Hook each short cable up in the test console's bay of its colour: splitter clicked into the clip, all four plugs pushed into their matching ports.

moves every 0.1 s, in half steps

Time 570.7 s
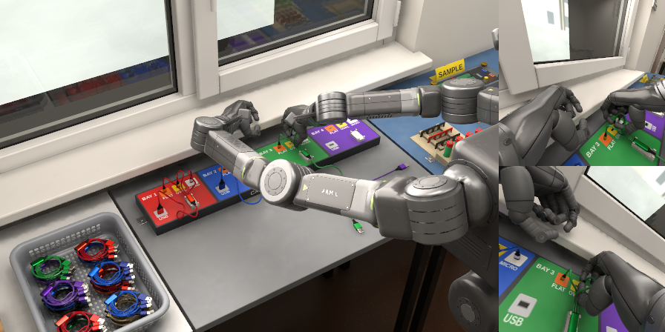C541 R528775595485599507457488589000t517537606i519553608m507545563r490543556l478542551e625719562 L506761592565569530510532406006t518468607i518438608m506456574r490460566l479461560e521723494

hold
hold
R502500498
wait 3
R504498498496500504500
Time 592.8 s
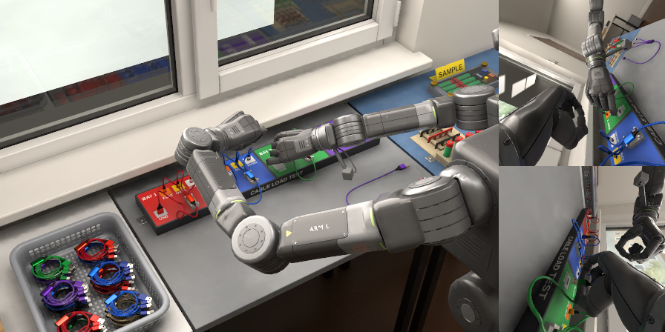C541 R518772573457568559414488451004t517534607i521559609m506545562r489544555l477543550e635726565 L502750562520575563420549466000t517460605i519449608m506456568r490458560l478460555e507729458

hold
hold
hold
R505504493506504522500e523572470
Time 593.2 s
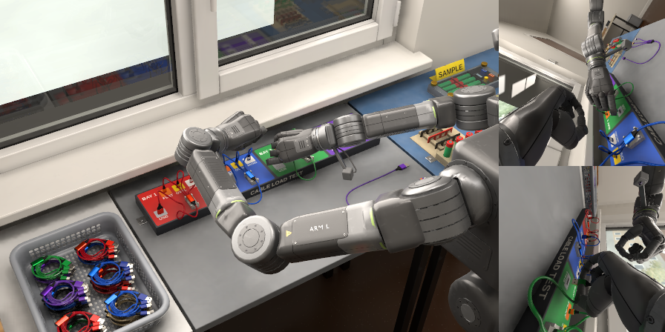C541 R517771573456567560414487451004t516534607i521559609m506545562r489544555l477543550e635726565 L502750562520575563420549466000t517460605i519449608m506456568r490458560l478460555e507729458

R509510491510510539500
R514518495509510535500t503518490i501482488m500500501r500500501l501499500
R508506501506506518500t503520488i502479486
R504504502t504522486i503478484
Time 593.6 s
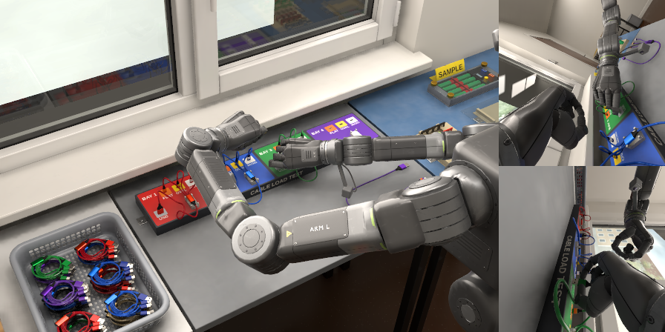C541 R519774572448555565415473455004t516534607i519559610m506545562r489543556l478542550e642745555 L502749561520575563420549466000t517460605i519449608m506456568r490458560l478460555e507729458

R502500504t504518489i503481488m500500499r500500499
R505500506t504516491i503484490
R507498507m501500500
R505500506504500500500m500500501 Li501501499
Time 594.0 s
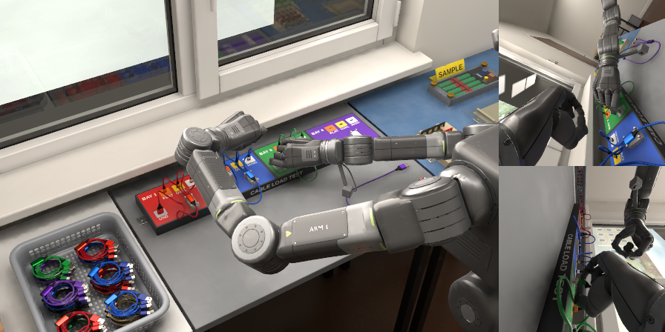C541 R519774573448555566415473455004t517533607i518559610m507545562r490543555l478542550e642745555 L502750562520575563420549466000t517460605i519449608m506456568r490458560l478460555e507729459

R502500502508500499500
R502500498516498499500
R501500494522498498500
R501502490524500498500
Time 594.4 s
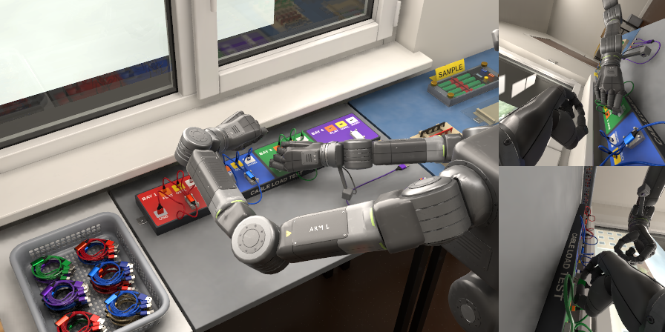C541 R519774573448547571415480451004t517533607i518559610m506545563r490543555l478542550e642746554 L502750562520575563420549466000t517460605i520449608m506456568r490458560l478460555e507729459

R501502490520500498500
R501504492512500499500t502518489i504482488
R502502496t503521487i505479486
Rt504524484i506477483
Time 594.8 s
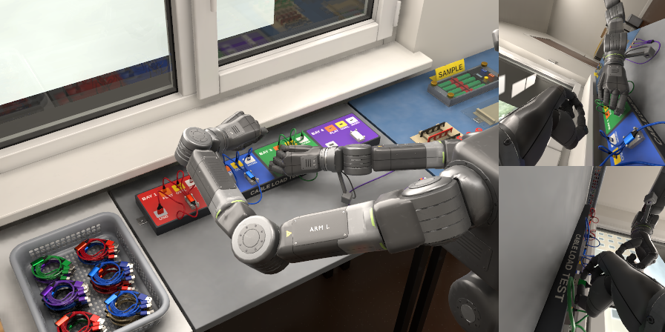C541 R519774572449542575415485450004t516533607i518559610m506545563r490543555l478542550e642748551 L502750562520575563420549466000t517460605i520449608m506456568r490458560l478460555e507729459

Rt505526482i506475480 Li500502499
Rt505529479i507473477
R504502498t505530477i507472475
R504506498
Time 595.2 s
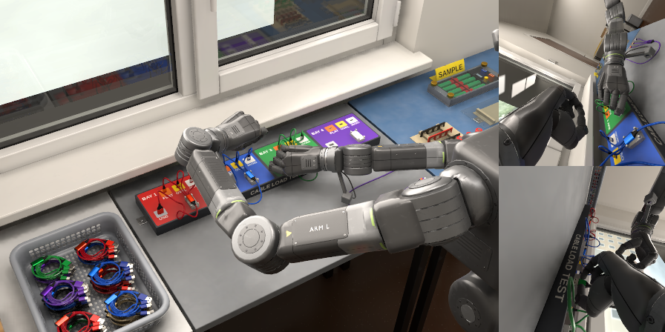C541 R519775572449542575415485450004t515534607i518559610m506545563r490543555l478542550e642749551 L502750562520575563420549466000t517460605i520449607m506456568r490458560l478460555e507729459

R506512497498500502500t506530477i507471475
R506512499497500506500
R506514501495500507500
R504514500498500500500
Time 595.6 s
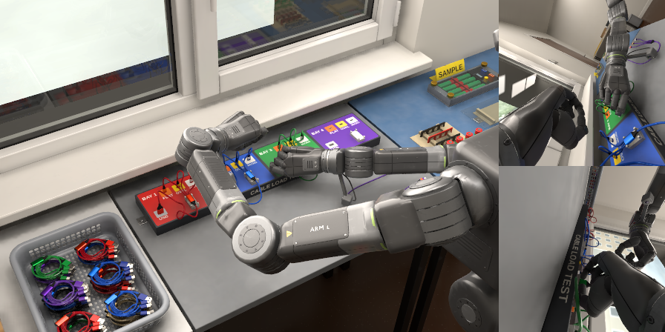C541 R519776572447541574416481450003t515535607i518560610m506545563r490543555l478542550e643751549 L502749561520575563420549466000t517460605i520449607m506456568r490458560l478460555e507729459

R504514500502500496500
hold
hold
hold
hold
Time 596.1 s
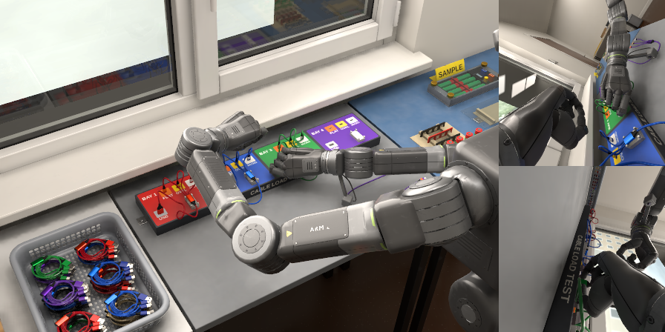C541 R519776572447541574415483450003t514535607i518560610m506545563r490543555l478542550e642751549 L502750561520575563420549466000t517460605i520449607m506456568r490458560l478460555e507729459

hold
hold
Li500501499
hold
hold
hold
hold
hold
hold
hold
hold
hold
hold
hold
Li500502499
hold
hold
hold
hold
hold
hold
hold
hold
hold
hold
hold
hold
Li500501499
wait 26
Li500502499
hold
hold
hold
R502500502498500498500t508526480i507471477r500500501l500500501
R502496500t506516490i504481487m500499504r500500503
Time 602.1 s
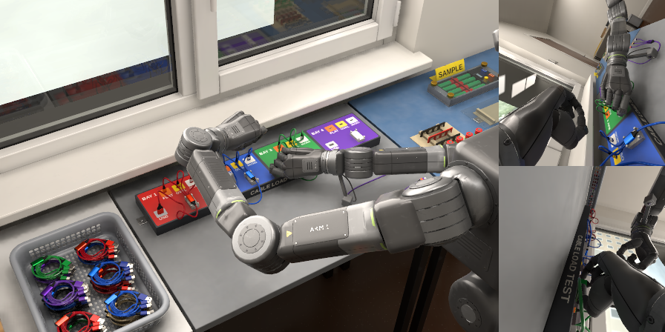C541 R519776572447542574415483450003t514535607i518560610m506545563r490543555l478542550e642750550 L502750561520575563420549466000t517460605i519449607m506456568r490458560l478460555e507729459

Rt504502497i501496495m500498508r500498507l501498505
R502494500t503495500i499504498m500499511l501497508
R498486502501500490500t503495500m500499508e487466529
R496476502502500480500t502495501i499505500m500500504r500500502e474438549
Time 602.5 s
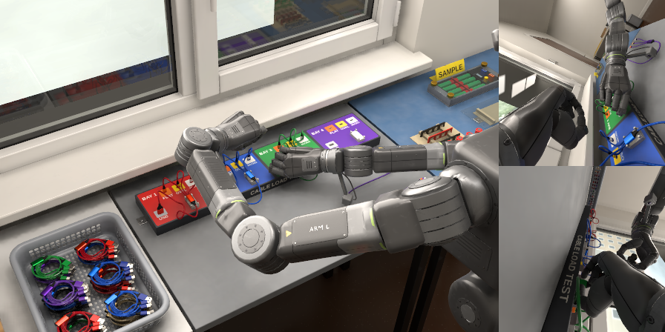C541 R519775572449543574415485450007t517531606i518563608m506543573r490541562l478539558e642748552 L502750562520575563420549466000t517460605i519449607m506456568r490458560l478460555e507729459

R495472507504500476500i500502500r500500502
R495478507502498476500t501500500i500500499l501500501
R496484504500498484500t499501500i500499500r500500502
hold
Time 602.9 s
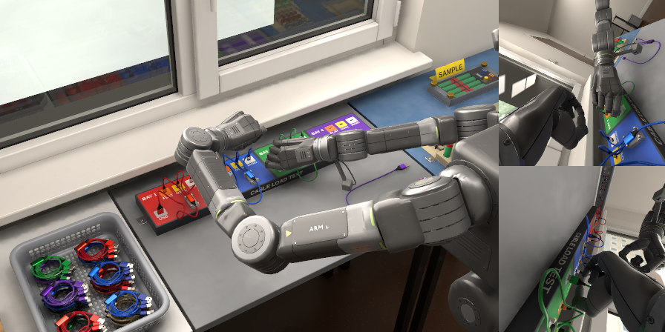C541 R518771573455549575414500449009t518530607i518564607m506543574r490541564l479539559e636735560 L502750562520575563420549466000t517460605i519449607m506456568r490458560l478460555e507729458

Rr500499501
R502496498500500500500r500499501
hold
hold
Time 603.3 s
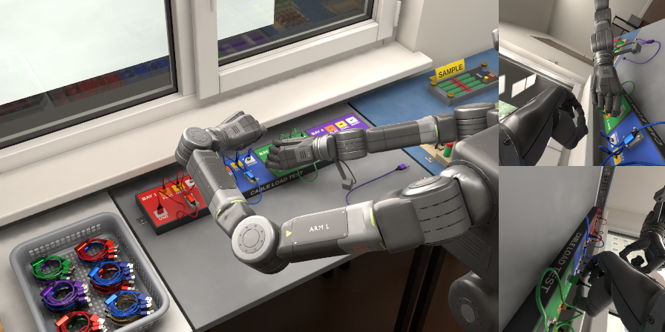C541 R518771573456550575414500449009t517530607i518564608m506543574r490540566l479539559e636735560 L502750562520575563420549466000t517460605i519449607m506456568r490458560l478460555e507729458

hold
R502498500t500505500i500495500
R502500500
Ri500495500
R502500500t501498500i501495500
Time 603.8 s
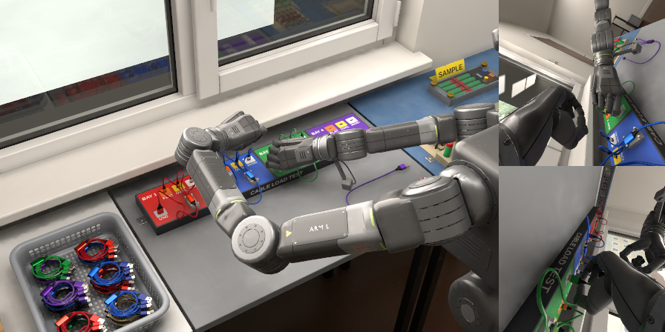C541 R518772573456550575414500449003t517534607i518560608m506543574r490540566l479539559e636735560 L502750562520575563420549466000t517460605i519449607m506456568r490458560l478460555e507729458

R504502500i501495500
R504506502t500498499i500499499
R506516503t501510495i502491495m500500499r500500499l500501499
R508524503t502519490i503485489m500500497r500500497l500500497
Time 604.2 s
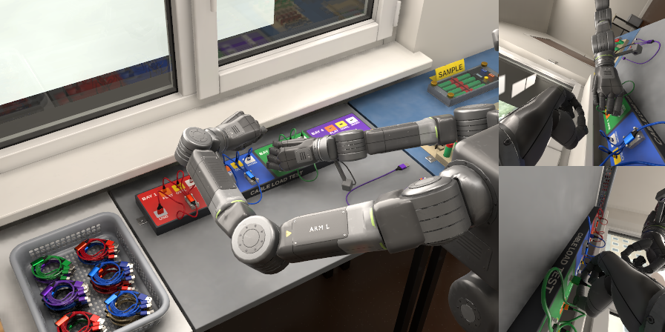C541 R518773574456550575414500449004t517532606i519557608m506543574r490540566l479539559e636735560 L502750561520575563420549466000t517460605i519449607m506456568r490458560l478460555e507729458

R510530503t504526484i505477483l501500497
R512536503t506528481i506474479m500500497r500500497l501500497
R510538503t507528480i506473478m500500497r500500497l501501497
R509538505m500500497
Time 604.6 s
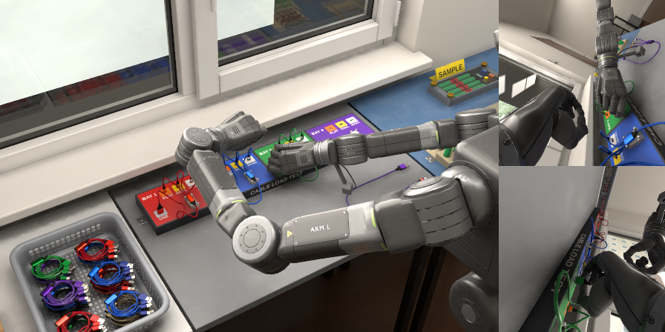C541 R518775573454549574415499448000t511536604i518559609m506543570r490540562l479539555e636737558 L502749561520575563420549466000t517460605i519449607m506456568r490458560l478460555e507729459

R511530505t510525483m500500497r500500497l500500498
Rm500500497r500501497l500500498
hold
Rm500500497r500501498l500501498
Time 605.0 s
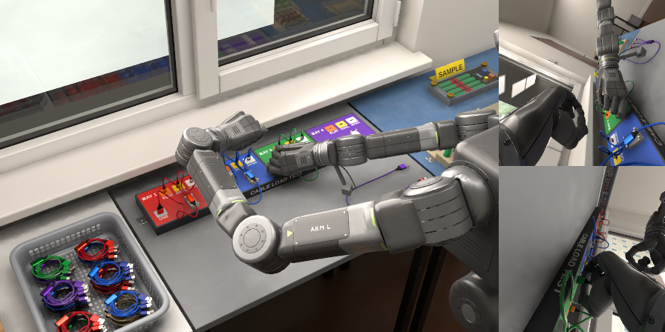C541 R518776574455549574414499448000t511537604i518559608m507543565r490541558l479540552e636738558 L502749561520575563420549466000t517460605i519449607m506456568r490458560l478460555e507729459

hold
R508520503t509522486i506474481 Lt501500500i501500500m500500501r500501501
R506508503t508511495i503485491m500500503r500500502l500500503 Lt501503500i500495500m500500502r500500502l501500502
R502500504t506497502i500500498m500500508r500499507l500499504 Lt500508501i499490501m500500502r500500503l500500503
R500494504t506492503i499507500m500500509r500499506l500499507 Lt500508501i498490500m500500505r500499503l500500503
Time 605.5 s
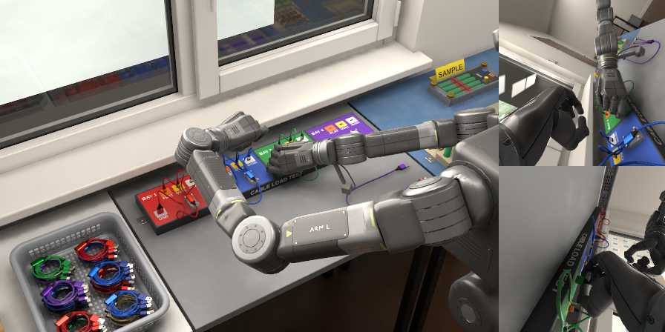C541 R518776574456550574414500449002t514535605i519560607m507543570r490540562l478540555e636737559 L502750561520575563420549466001t517465606i519442608m506456570r490459563l478460557e507729459

R500490502t505491503i498507500 Lm500500505r500500502
R500488500t504492502i498506500r500500502 Lr500500502l500500502
R509486489t501497500i499502500m500501502r500500502
R523484468t500500499i500499500r500500502l501500501 Lr500501501
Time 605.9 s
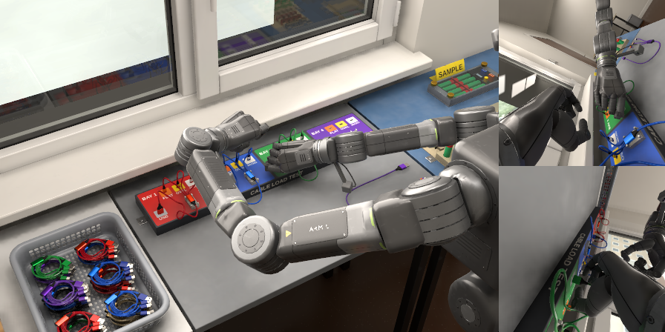C541 R519774573456550575414500449014t518527607i517567608m507544574r490540565l478539559e636736559 L502750562520575563420549466007t517469606i518437608m506456574r490459565l478460559e507729459

R539474442498502500500i500499500 L508498503496494500500r500501501l501501501
R555456419498504500500i500499500e531516507 L519500514490484499500t500499500
R568452415488514503500e532526497 L535502529481472494500
R580464432474534506500e532546477 L550502544474460484500
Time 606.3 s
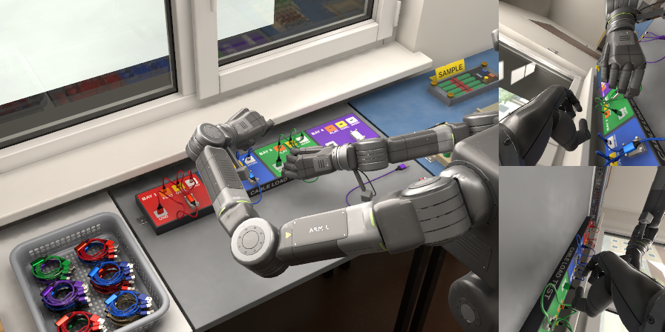C541 R530766557460554574411496455013t518528606i517566608m507544574r490540566l479539560e643740560 L506750566514581558428548450006t517468606i518437608m506456574r490460566l479461560e506729457

R584480454461550510500e528558457 L557498553472450479500
R580492470457556510500 L560498557472446475500
R573498481457554510500 L558494557473446472500
R567502486461552510500 L555496553475450472500
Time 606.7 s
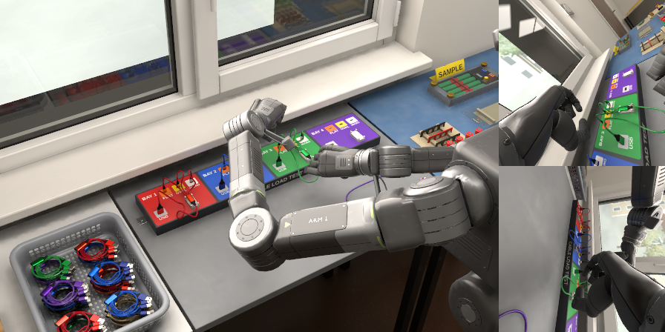C541 R545765551480571568402482489013t518528606i517566608m507544574r490540566l479539560e649752551 L516751575510588546456545422006t517468606i518437608m506456574r490460566l479461560e505726459

R565504488461550508500 L555496551475452474500e506490546
R567504488459552510500 L555498553475450472500e519508556
R571502487457556510500 L555500555475446470500
R575502487457556510500 L553502553477444468500
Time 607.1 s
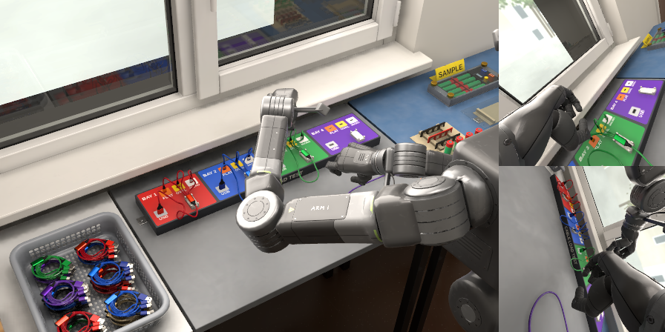C541 R559767548495587548408478531013t518528606i517566608m507544574r490540566l479539560e653760541 L527751586514593533495534406006t517468606i518437608m506456574r490460566l479461560e508725471

R575502487457556508500 L549510552479444468500
R575506487457556508500e515528448 L544522546485444467500
R575510489457556510500 L538532537489448467500
R575518489457554510500 L526534524495460472500
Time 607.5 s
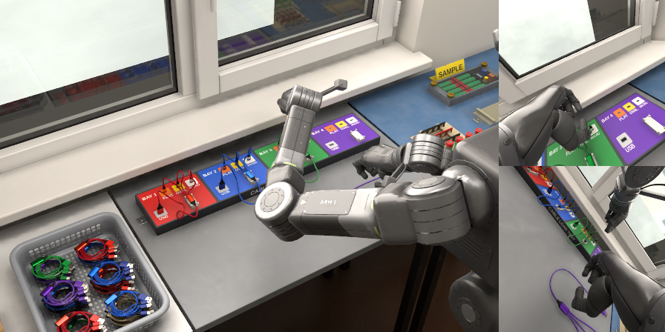C541 R577769544501599516433490573013t518528606i517566608m507544574r490540566l479539560e657766530 L537756596526592530541517411006t517468606i518437608m506456574r490460566l479461560e518731483

R567528490461548508500 L517526514498472482500
R543542492476532504500 L509516505499486492500
R520548496490514501500
R506530499
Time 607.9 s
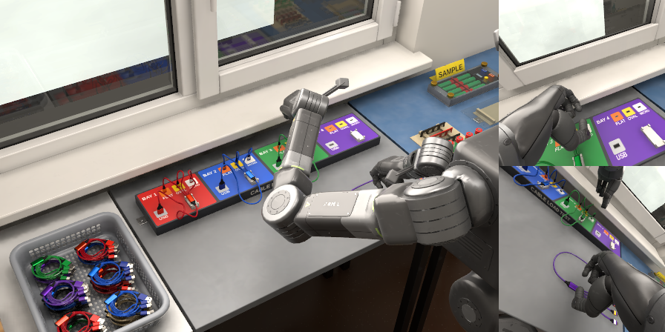C541 R585777542500600500448500585013t518528606i517566608m507544574r490540566l479539560e664770520 L539759597529590532550514415006t517468606i518437608m506456574r490460566l479461560e521735485

R502508500
hold
hold
R502524500500502500500
R502548500
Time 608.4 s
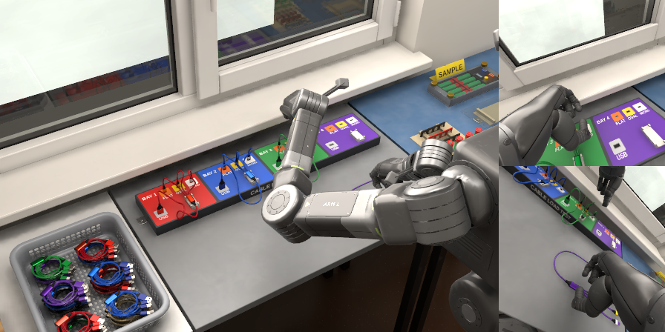C541 R584779542500600500448500586013t518528606i517566608m507544574r490540566l479539560e665771520 L539759597529590532550514415006t517468606i518437608m506456574r490460566l479461560e521735485

R504552500
R502536500e520502500
R502518500
hold
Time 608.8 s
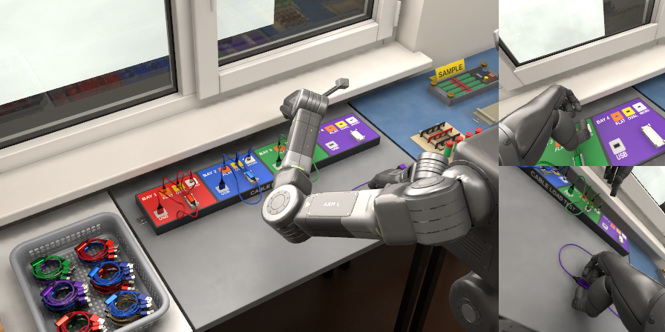C541 R585787543500600500449500586012t518528606i518565607m507544574r490540566l479539560e670771519 L539759597529590532550514415006t517468606i518437608m506456574r490460566l479461560e521735485

R502502498
Rt500501501
hold
Rt500505500i501496501
hold
Ri500496501
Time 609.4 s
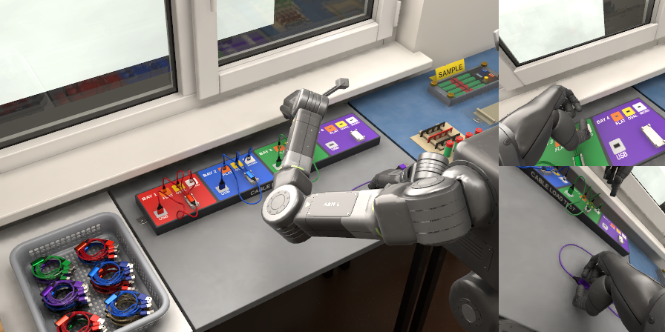C541 R585787542500600500449500586006t518532606i518562607m507544574r490540566l479539560e670771519 L539759597529590532550514415006t517468606i518437608m506456574r490460566l479461560e521735485

Rt500502500i500496500
Rt500502500i500496500
Ri501496500
Rt500499500i500501500
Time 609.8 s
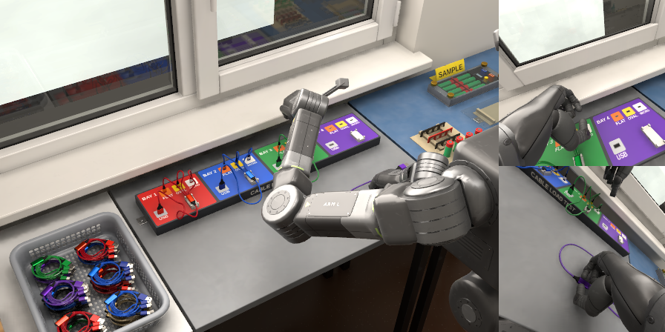C541 R584787543500600500449500586003t518533606i519559607m507544574r490540566l479539560e670771519 L539759597529590532550514415006t517468606i518437608m506456574r490460566l479461560e521735485

Rt500500499i500499499m500500499r500500499l500500499
Rt500502499i500497499m500500497r500500497l500500497
hold
Rt500503499m500500497r500500497
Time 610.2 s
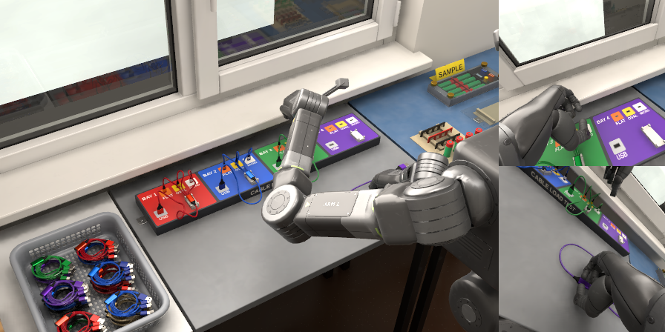C541 R584787542500600500449500586003t518534606i518559606m507544572r490540563l479539557e670771519 L539759597529590532550514415006t517468606i518437608m506456574r490460566l479461560e521735485

Rt500503499m500500497r500500497l501501498
Ri500497500m500500497l501501498
Rm500500497r500500497l501501498
Rt500503499m500500497r500500497l500500498
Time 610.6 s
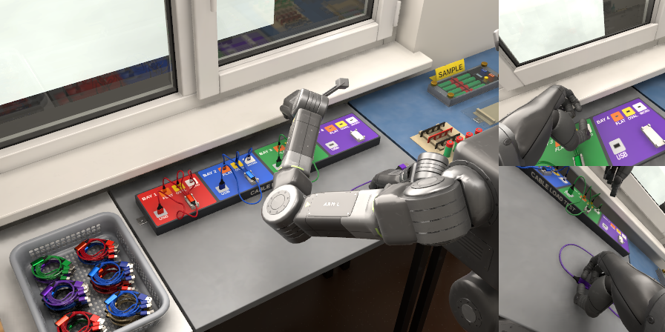C541 R584787542500600500449499586003t518534606i518559607m507544568r490540560l479540555e670771519 L539759597529590532550514415006t517468606i518437608m506456574r490460566l479461560e521735485

R504500500t501504498i501495498m500500497r500501497l500500498
R504482498502498496500t501507497i501493497m500500497l500500498
R502458498503494494500m500500497l500501498
R498428498505492491500t500508497i501493497r499501499
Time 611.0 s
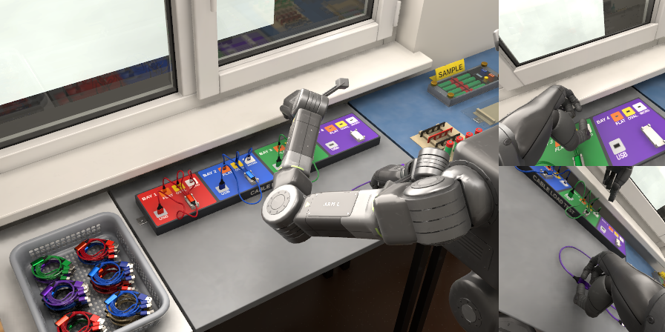C541 R585782542503600502446500584002t518534606i518558607m507544564r490541557l479541552e667771520 L539759597529590532550514415006t517468606i518437608m506456574r490460566l479461560e521735485

R498410498507490489500m500501498r499501499
R502404500509482487500l500501499
R504408500511476487500e441484514
R510416503511466489500i502492496r500501499e447494475
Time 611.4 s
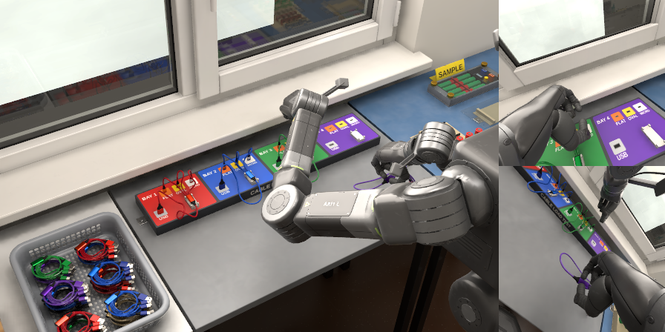C541 R585763543510599509435499576003t517534606i518558608m507545563r490542557l478542551e655768525 L539759597529590532550514415006t517468606i518437608m506456574r490460566l479461560e521735485

R516426504511454491500e457500450
R519442510513448491500e475500472
R517454514515446493500e493496511
R514464523520446494500e515490555
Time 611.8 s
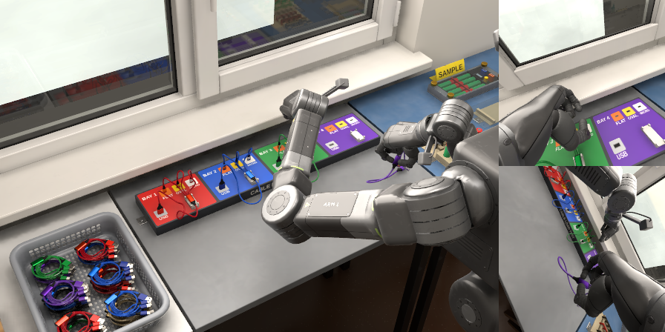C541 R588752546510597523412498548003t517534606i519558608m507545563r490542556l478542551e649767520 L539759597529590532550514415006t517468606i518437608m506456574r490460566l479461560e521735485

R511470531522448496500e536484589
R508476537526450498500e556474605
R506482542528452499500e572466608
R502486546530452501500e586460598
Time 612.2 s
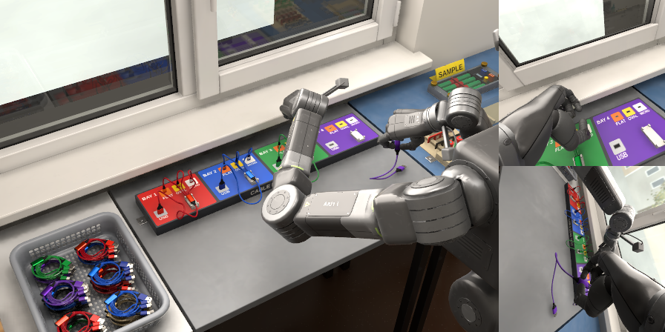C541 R589747555500590543401494513003t517534606i519558608m507545563r490542556l478542551e660762540 L539759597529590532550514415006t517468606i518437608m506456574r490460566l479461560e521735485

R500490548530454503500e585464574
R499492550530454503500
R499494552530454503500
R499492554532454503500
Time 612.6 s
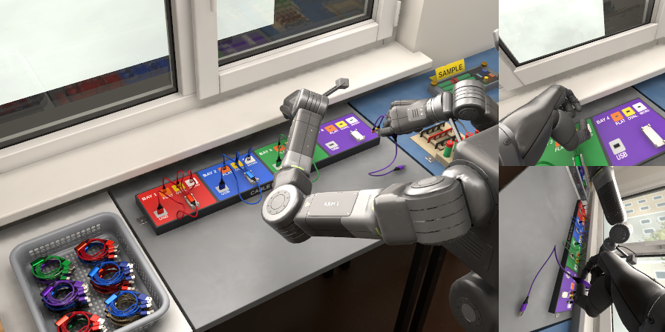C541 R588745566482579559403494478003t517534606i519558608m507545563r490542556l478542551e677756553 L539759597529590532550514415006t517468606i518437608m506456574r490460566l479461560e521735485

R497494557533454505500
R492492561528458503500t502507496r500501500
R486490568524466504500
R480490566516478502500
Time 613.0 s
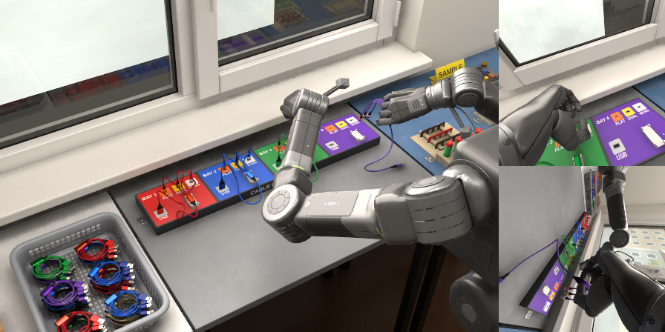C541 R585743580463566566412500452003t518534606i519558608m507545563r490543556l478542551e689747560 L539759597529590532550514415006t517468606i518437608m506456574r490460566l479461560e521735485

R478490560508488501500
R475490551500496500500
R474490549496500498500
R476494542485500491500
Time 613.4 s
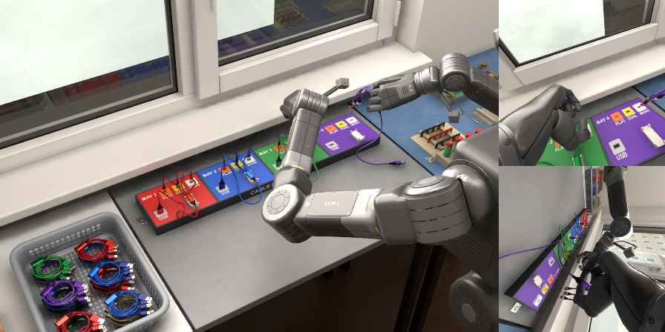C541 R580742591462567564414500449003t518534606i519558608m507545563r490543556l478542551e686743564 L539759597529590532550514415006t517468606i518437608m506456574r490460566l479461560e521735485

R481496532470500481500
R484498526457500474500
R484498524453500472500
R484498524453500470500
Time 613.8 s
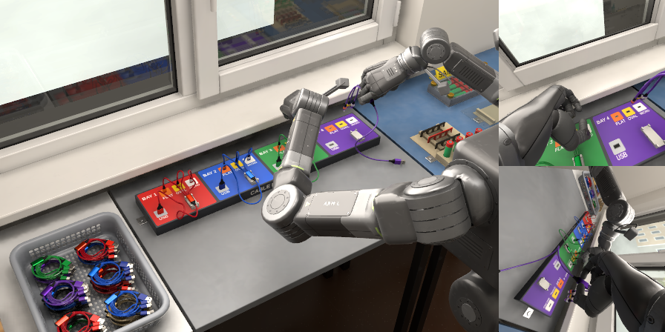C541 R577743597476588540414500449003t518534606i519558608m507545563r490543556l478542551e675735571 L539759597529590532550514415006t517468606i518437608m506456574r490460566l479461560e521735485

R486498521451500470500
R486500521451500472500
R486502521453500472500
R488502519455500472500
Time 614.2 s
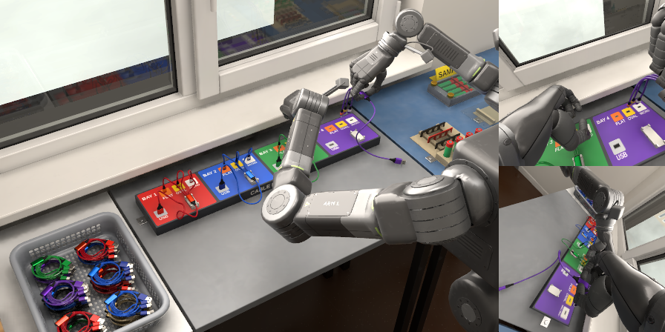C541 R574744600495600507414500449003t518534606i519558608m507545563r490543556l478542551e659725575 L539759597529590532550514415006t517468606i518437608m506456574r490460566l479461560e521735485

R490504517457500472500
R493504515466502477500
R495502511474502484500
R500500504485500491500
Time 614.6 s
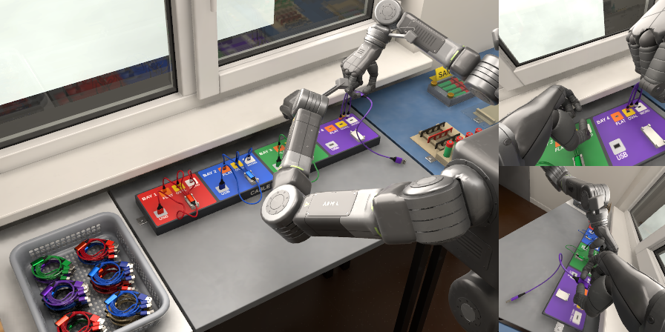C541 R573745602510598483414499449003t518534606i519558608m507545563r490543556l478542551e644713575 L539759597529590532550514415006t517468606i518437608m506456574r490460566l479461560e521735485

R502500500496500496500
hold
hold
hold
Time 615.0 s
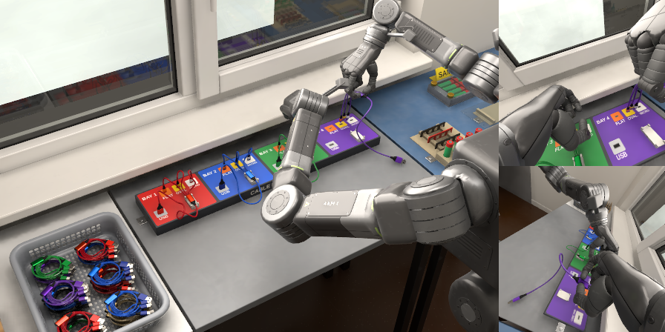C541 R573745602511598482414500449003t518534606i519558608m507545563r490543556l478542551e643712575 L539759597529590532550514415006t517468606i518437608m506456574r490460566l479461560e521735484

hold
hold
hold
Rt501507497i500492495
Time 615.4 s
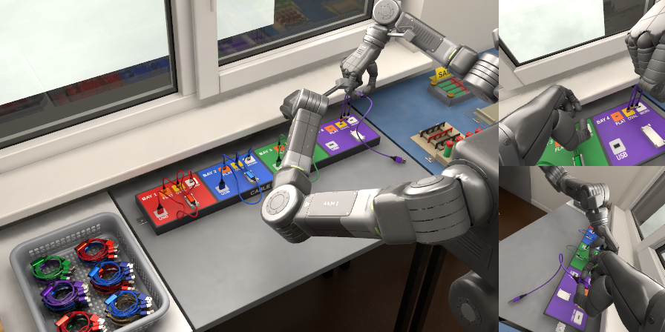C541 R573745602511598482414500449003t518534606i519558608m507545563r490543556l478542551e643712575 L539759597529590532550514415006t517468606i518437608m506456574r490460566l479461560e521735484

hold
hold
hold
hold
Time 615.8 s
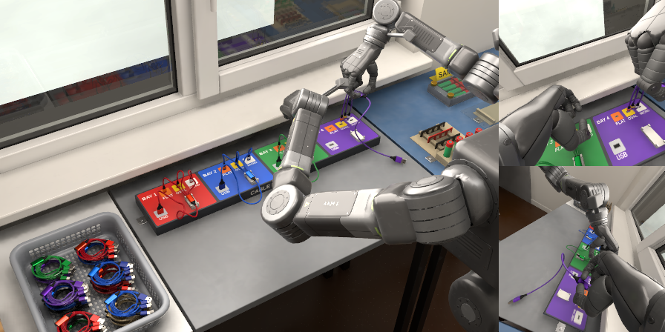C541 R573745602511598482414500449003t519534607i518558608m507545563r490543556l478542551e643712575 L539759597529590532550514415006t517468606i518437608m506456574r490460566l479461560e521735484

hold
hold
hold
hold
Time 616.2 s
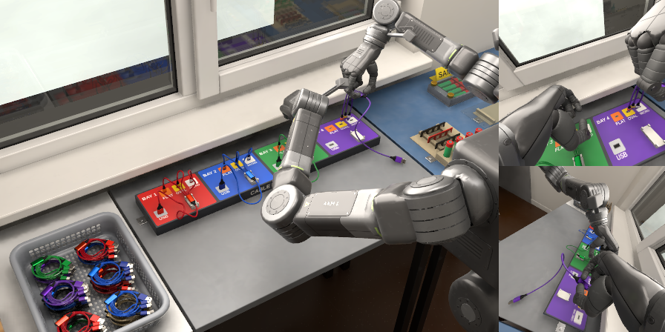C541 R573745602511598482414500449003t519534607i518558608m507545563r490543556l478542551e643712575 L539759597529590532550514415006t517468606i518437608m506456574r490460566l479461560e521735485

hold
hold
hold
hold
